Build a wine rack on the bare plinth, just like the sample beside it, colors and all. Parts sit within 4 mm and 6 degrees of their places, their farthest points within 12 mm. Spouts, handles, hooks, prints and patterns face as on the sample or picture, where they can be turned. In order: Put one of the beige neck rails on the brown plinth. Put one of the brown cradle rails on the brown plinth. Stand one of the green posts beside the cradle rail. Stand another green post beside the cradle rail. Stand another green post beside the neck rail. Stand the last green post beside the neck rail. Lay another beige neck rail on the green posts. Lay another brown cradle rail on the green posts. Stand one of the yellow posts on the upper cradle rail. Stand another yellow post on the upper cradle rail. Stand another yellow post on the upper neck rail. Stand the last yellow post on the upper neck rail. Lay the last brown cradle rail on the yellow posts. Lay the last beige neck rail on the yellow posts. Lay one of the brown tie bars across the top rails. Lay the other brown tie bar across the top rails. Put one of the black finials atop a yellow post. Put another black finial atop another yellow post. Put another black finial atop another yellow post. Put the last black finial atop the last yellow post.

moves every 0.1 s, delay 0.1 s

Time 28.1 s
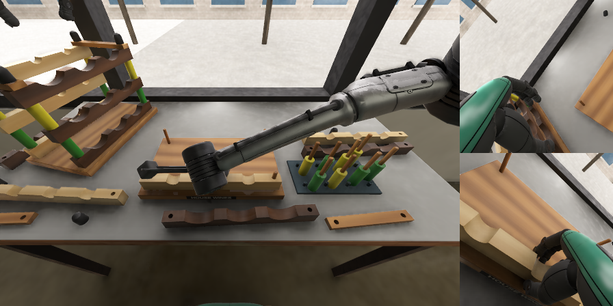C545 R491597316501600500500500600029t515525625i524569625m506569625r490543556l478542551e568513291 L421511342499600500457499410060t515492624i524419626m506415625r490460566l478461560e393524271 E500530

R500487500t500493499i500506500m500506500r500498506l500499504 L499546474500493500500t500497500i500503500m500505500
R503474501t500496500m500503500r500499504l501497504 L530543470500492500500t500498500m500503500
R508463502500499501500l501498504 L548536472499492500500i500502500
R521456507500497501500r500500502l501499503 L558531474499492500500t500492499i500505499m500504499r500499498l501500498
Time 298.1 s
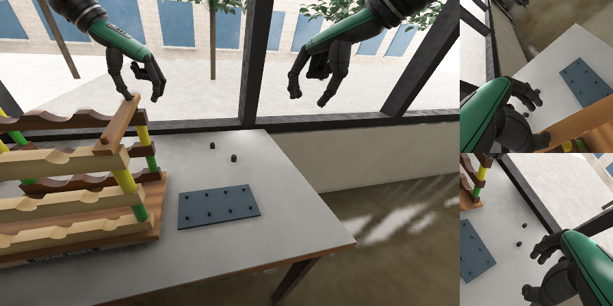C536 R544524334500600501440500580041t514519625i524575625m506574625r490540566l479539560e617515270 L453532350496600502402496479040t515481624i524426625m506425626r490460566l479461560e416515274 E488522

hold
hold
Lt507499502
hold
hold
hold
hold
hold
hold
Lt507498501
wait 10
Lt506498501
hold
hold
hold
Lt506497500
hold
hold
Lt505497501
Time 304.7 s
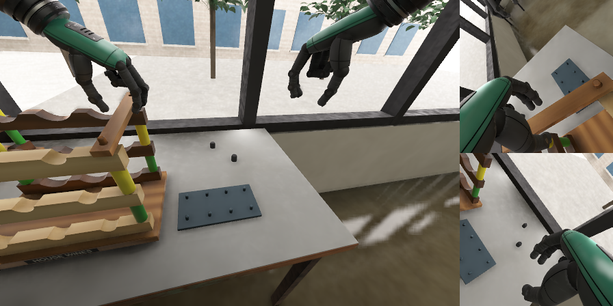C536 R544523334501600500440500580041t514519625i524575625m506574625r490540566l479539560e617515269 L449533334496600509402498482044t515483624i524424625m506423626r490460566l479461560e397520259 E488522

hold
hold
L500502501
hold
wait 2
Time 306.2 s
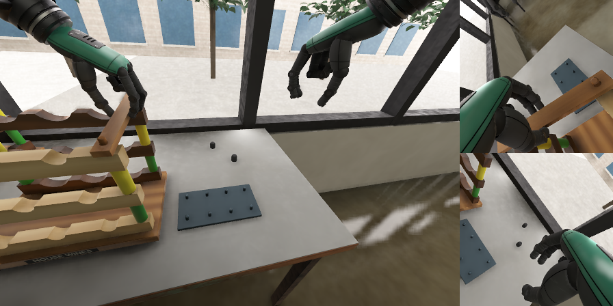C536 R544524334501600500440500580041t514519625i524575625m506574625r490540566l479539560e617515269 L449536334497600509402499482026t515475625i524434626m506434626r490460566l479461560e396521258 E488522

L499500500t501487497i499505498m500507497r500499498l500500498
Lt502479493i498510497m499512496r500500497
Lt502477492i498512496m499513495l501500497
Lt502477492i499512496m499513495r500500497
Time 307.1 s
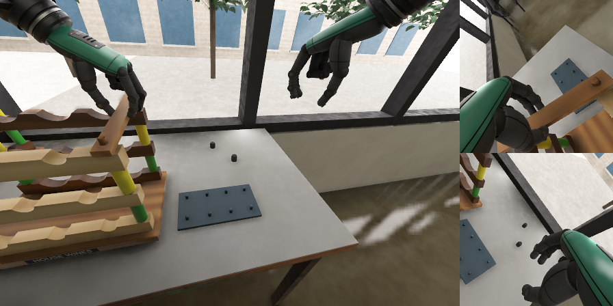C536 R544524334501600500440500580041t514519625i524575625m506574625r490540566l479539560e617515269 L449536334497600509402499482022t515473624i524435625m506435625r491460560l479460554e396521258 E488522

L500499500r499499498l500499498
L500499502
L500500503
L500500504r500498499l500499499
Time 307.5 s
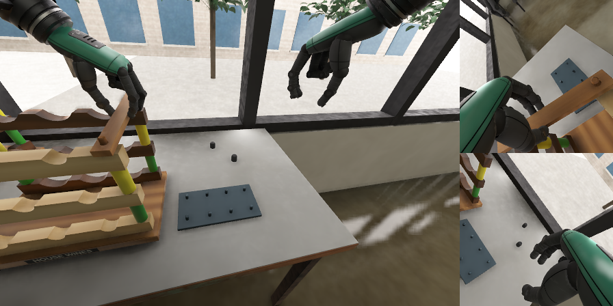C536 R544524334501600500440500580041t514519625i524575625m506574625r490540566l479539560e617515269 L449536334497600509402499482022t516473624i524435625m506436625r490459557l479459552e397521259 E488522

hold
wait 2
L500501503
L500501505
L500501506
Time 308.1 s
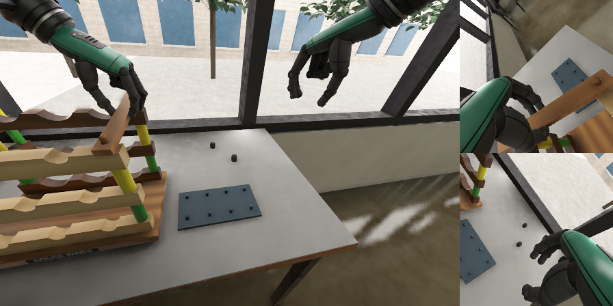C536 R544524334501600500440500580041t514519625i524575625m506574625r490540566l479539560e617515269 L449536335497600509402499482022t516473624i524436625m506436625r490458556l478458551e397521260 E488522

hold
L500502504
Lt499476492i498511497r500499500
hold
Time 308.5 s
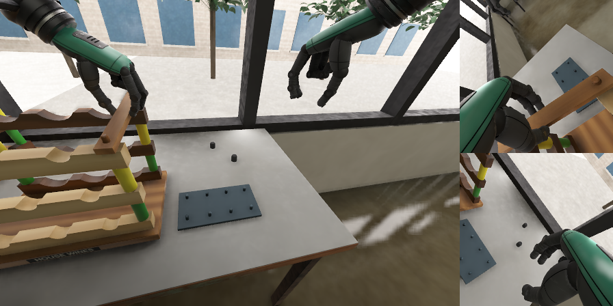C536 R544524334501600500440500580041t514519625i524575625m506574625r490540566l479539560e617515269 L449536336497600509402499482022t517473624i524436625m506436625r490458556l478458551e398521260 E488522

hold
L500502504
L500502506
L500503506
L500503506
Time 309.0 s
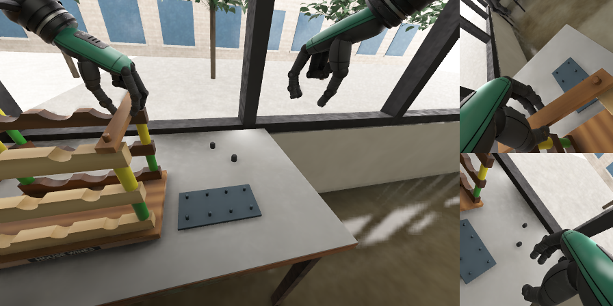C536 R544524334501600501440500580041t514519625i524575625m506574625r490540566l479539560e617515269 L449536337497600509402499482022t517473624i524436625m506436625r490457556l478458551e398521261 E488522

hold
hold
hold
L500500499t498476492m500511496
L500498495
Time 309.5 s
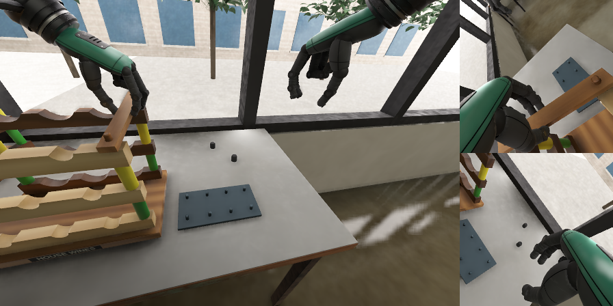C536 R544524334501600501440500580041t514519625i524575625m506574625r490540566l479539560e617515269 L449536337497600509402499482022t517473624i524436625m506436625r490457556l478458551e399521261 E488522

L500498494500500501500
L500498493
L500498494
L500499495e497497495
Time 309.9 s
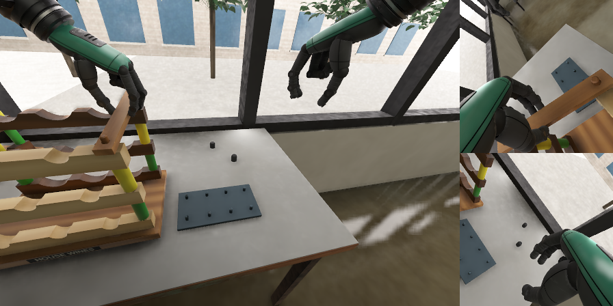C536 R544524334500600500440500580041t514519625i524575625m506574625r490540566l479539560e617515268 L449535334496599509402498482022t516473624i524435625m507436625r490457556l478458551e397521259 E488522

hold
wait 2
Lt499488497i499506498m499506498
Lt499500500i500501500m500501500
Lt500501500i500499500m500499500
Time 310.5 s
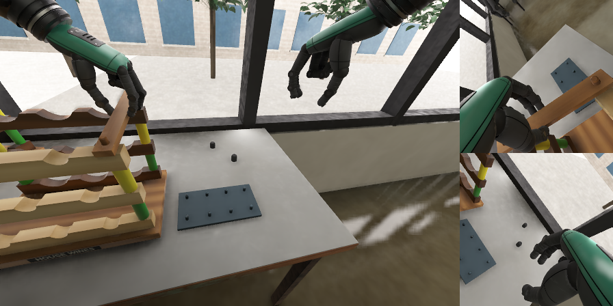C536 R544524334501600500440500580041t514519625i524575625m506574625r490540566l479539560e617515269 L449535334496599509402498482023t516473624i524435625m507436626r490457556l478458551e396520258 E488522

Lt500501500i500498500m500498500
Lt500501500i500498500m500498500
Lt500502500i500497500m500497500
Lt500508500i500492500m500491500r500502503l500502502
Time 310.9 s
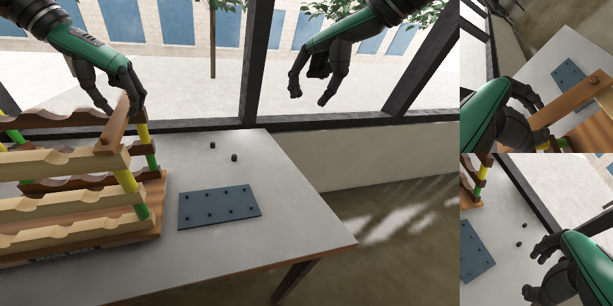C536 R544524334501600500440500580041t514519625i524575625m506574625r490540566l479539560e617515269 L449535334496600509402498482029t516476624i524432625m507433626r490457556l478458551e397520258 E488522

Li500492500m500491500r500503504l501502503
Lt499505500m500494499r500502506l501502506
hold
Ll500501503
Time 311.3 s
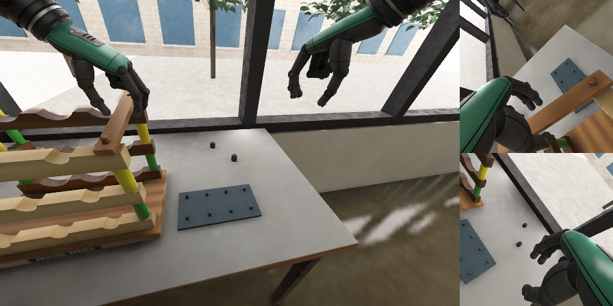C536 R544524334501600500440500580041t514519625i524575625m506574625r490540566l479539560e617515269 L449535334496600509402498482043t515482624i524424625m507424625r490460562l479461556e397520258 E488522

Lr500500502l500500502
Lr500500502l500500502
Lr500500502
Lr500500502
hold
L499495500
L499488500
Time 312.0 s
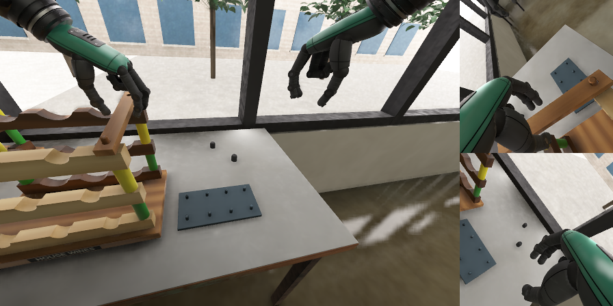C536 R544524334501600500440500580041t514519625i524575625m506574625r490540566l479539560e617515269 L449535334496600509402498482044t515483624i524424625m507424625r490460566l479461559e397520258 E488522

L497484502500495500500m499500500
L493485505499486500500
L487487510498476499500
L482490513498470499500
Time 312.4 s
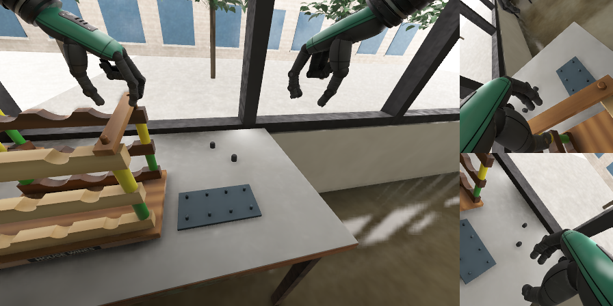C536 R544524334501600500440500580041t514519625i524575625m506574625r490540566l479539560e617515269 L447529335495600508405498470044t515483624i524424625m506424625r490460566l479461559e397518258 E488522

L479492517498467499500e497491492
L476494519498466499500e498490492
L476496519498465499500e499490493
L477498517498465499500
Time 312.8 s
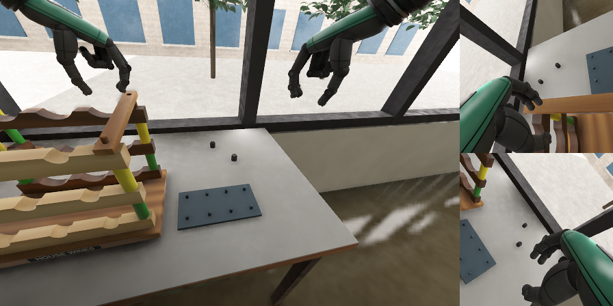C536 R544523334501600500440500580041t514519625i524575625m506574625r490540566l479539560e617515269 L438526342495600502428497430044t515483624i524424625m506424625r490460566l479461559e396514255 E488522

L480500515499465499500
L482502513499466499500
L485505512500466499500
L487507510500465499500e502493498
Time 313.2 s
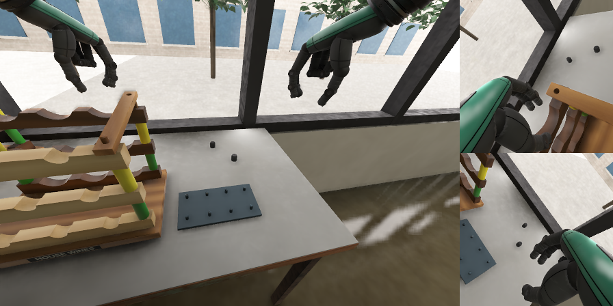C536 R544523334501600500440500580041t514519625i524575625m506574625r490540566l479539560e617515269 L430527348496600497470496405044t515483624i524424625m506424625r490460566l479461559e397511254 E488522

L490510508500467499500e503492499
L493511505500470499500e504493501
L496512503500478499500
L498513501500487499500
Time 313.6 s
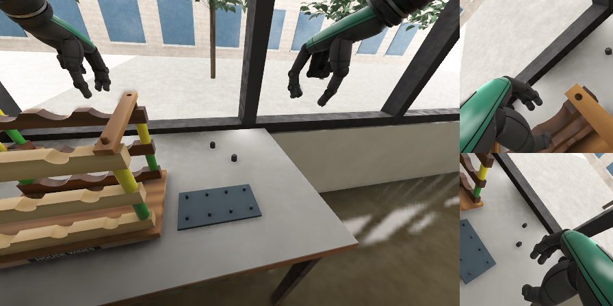C536 R544524334501600500440500580041t514519625i524575625m506574625r490540566l479539560e617515269 L426531351499600497514497401044t515483624i524424625m506424625r490460566l479461559e398509254 E488522

L499510501
L500505500500498500500
hold
hold
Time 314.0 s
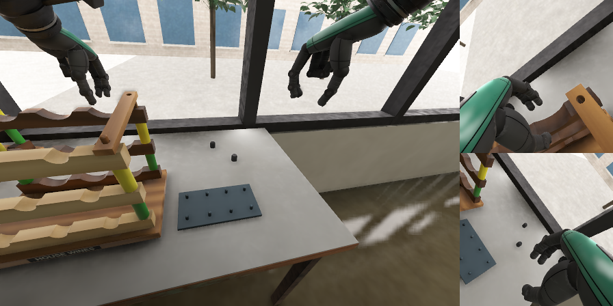C536 R544524334501600500440500580041t514519625i524575625m506574625r490540566l479539560e617515269 L426534352500600497522497402044t515483624i524424625m506424625r490460566l479461559e397509254 E488522

hold
hold
L503497496500503500500t500498500i500502500m500502500
L508492490500507501500t500495500i499503500
L514486482500514501500t500498500i500502500
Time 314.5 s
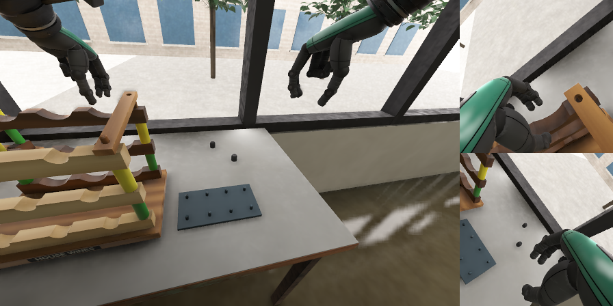C536 R544524334501600500440500580041t514519625i524575625m506574625r490540566l479539560e617515268 L427533350499600497517497402041t515481624i524426625m506425625r490460566l479461559e397509253 E488522

L519482476500521502500t500496500i500502500m500502500
L523479472500527502500t500501500i500499500m501500500
L525477470500531503500i500499500e494497489
L525478469501533502500m500499500e494497489
